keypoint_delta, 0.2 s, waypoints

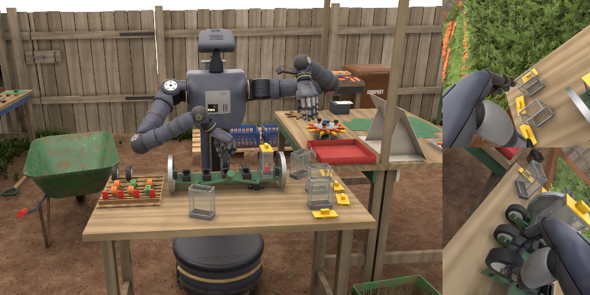R 7 637 1730, 1 100 0, 100 -1 6, 16, tips 15 31 124, 24 62 125, 7 62 125, -10 43 56, -22 42 51. L 333 436 1667, 0 100 0, -7 0 100, 96, tips 15 12 123, 21 -106 124, 4 -106 125, -13 -107 122, -28 -104 102. Base. Camera 750, 0 33 94, 100 1 0

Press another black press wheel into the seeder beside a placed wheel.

R499505501516500501488500498t502522492i498488496m499489495r500500500l501499500 L499499500 B500500500
